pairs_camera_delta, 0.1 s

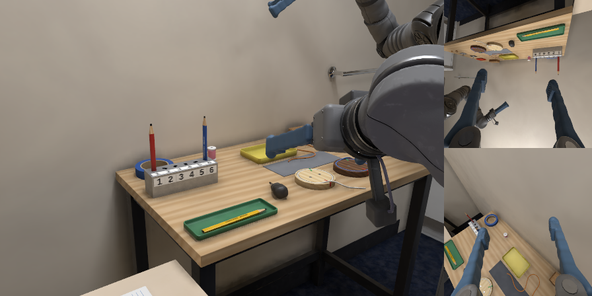R 154 -414 1095, -81 49 33, 9 -44 89, 124. L 144 3 557, -10 16 98, -99 -7 -9, 124. Camera 428, 0 -94 -33

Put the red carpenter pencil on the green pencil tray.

L: grip=-21
